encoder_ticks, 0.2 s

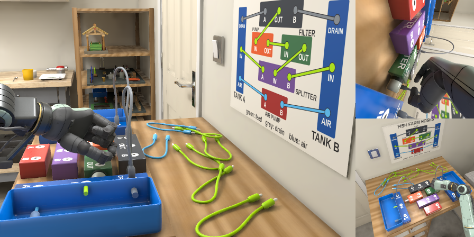R joints 20 -8 127 43 -67 -112, 579 -43 84, 82 -26 -50, 30 95 0, 6, tips 22 38 129, 24 74 131, 8 52 89, -13 49 80. Torso joints 699. Base. Camera 532 -835 371, 22 94 -25, 97 -23 0
2276,1962,3487,2539,1281,777,6,22,38,129,24,74,131,8,52,89,-13,49,80,699,0,0,2048

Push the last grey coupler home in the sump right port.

2285,1982,3454,2566,1274,751,6,22,38,129,24,74,131,8,52,89,-13,49,80,699,0,0,2048
